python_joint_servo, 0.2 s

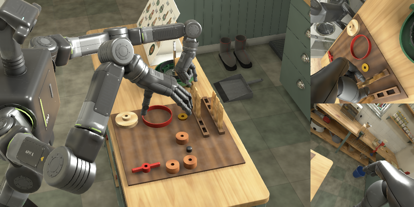R joints 111 45 -64 102 -102 104 -134, 457 -204 514, 7 -5 -100, 99 9 7, 96, tips 15 -12 123, 21 106 124, 4 106 125, -13 107 122, -28 104 102. L joints 69 44 -53 41 84 -103 -165, 543 445 141, 46 -11 -88, 81 46 36, 5, tips 15 -33 125, 15 -62 126, 6 -43 74, -10 -41 66, -21 -40 59. Torso joints 384. Base. Camera 502 -1255 1357, -5 79 -62, 100 4 -4
right.servo_j([1.935, 0.777, -1.109, 1.774, -1.772, 1.810, -2.334])
right.gripper.move(0.096)
right.move_thumb(0.015, -0.012, 0.123)
right.move_index(0.021, 0.106, 0.124)
right.move_middle(0.004, 0.106, 0.125)
right.move_ring(-0.013, 0.107, 0.122)
right.move_little(-0.028, 0.104, 0.102)
left.servo_j([1.211, 0.768, -0.921, 0.718, 1.472, -1.792, -2.884])
left.gripper.move(0.005)
left.move_thumb(0.015, -0.033, 0.125)
left.move_index(0.015, -0.062, 0.126)
left.move_middle(0.006, -0.043, 0.074)
left.move_ring(-0.010, -0.041, 0.066)
left.move_little(-0.021, -0.040, 0.059)
torso.move(0.384)
base.move(0.000, 0.000, 0.000)

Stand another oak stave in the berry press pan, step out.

left.servo_j([1.181, 0.761, -0.918, 0.712, 1.464, -1.753, -2.881])
left.gripper.move(0.000)
left.move_thumb(0.015, -0.037, 0.125)
left.move_index(0.016, -0.055, 0.126)
left.move_middle(0.006, -0.044, 0.074)
left.move_ring(-0.010, -0.041, 0.065)
left.move_little(-0.021, -0.039, 0.059)
